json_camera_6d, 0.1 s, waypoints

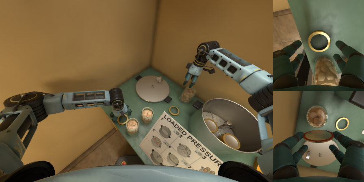R 341 -66 651, 0 61 79, -45 70 -54, 65, tips 18 -41 131, 19 40 131, -19 36 131, -19 -36 131. L -97 162 646, 0 60 80, 85 -42 32, 77, tips 19 47 131, 19 -47 131, -19 -47 131, -19 47 131. Base. Head 0 53. Camera 683, 0 -60 -80
{"right": {"position": [0.341, -0.066, 0.651], "rotation": [0.891, 0.361, -0.276, -0.454, 0.705, -0.545], "gripper": 0.065, "thumb": [0.018, -0.041, 0.131], "index": [0.019, 0.040, 0.131], "middle": [-0.019, 0.036, 0.131], "ring": [-0.019, -0.036, 0.131]}, "left": {"position": [-0.097, 0.162, 0.646], "rotation": [-0.526, -0.678, 0.513, 0.850, -0.418, 0.320], "gripper": 0.077, "thumb": [0.019, 0.047, 0.131], "index": [0.019, -0.047, 0.131], "middle": [-0.019, -0.047, 0.131], "ring": [-0.019, 0.047, 0.131]}, "base": [0.000, 0.000, 0.000], "head": [0.001, 0.924]}

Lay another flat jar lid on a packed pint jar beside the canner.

{"right": {"position": [0.344, -0.067, 0.672], "rotation": [0.793, 0.483, -0.371, -0.609, 0.633, -0.477], "gripper": 0.050, "thumb": [0.018, -0.038, 0.131], "index": [0.019, 0.037, 0.131], "middle": [-0.019, 0.035, 0.131], "ring": [-0.019, -0.035, 0.131]}, "left": {"position": [-0.096, 0.163, 0.646], "rotation": [-0.516, -0.683, 0.517, 0.857, -0.415, 0.306], "gripper": 0.077, "thumb": [0.019, 0.047, 0.131], "index": [0.019, -0.047, 0.131], "middle": [-0.019, -0.047, 0.131], "ring": [-0.019, 0.047, 0.131]}, "base": [0.000, 0.000, 0.001], "head": [-0.016, 0.924]}
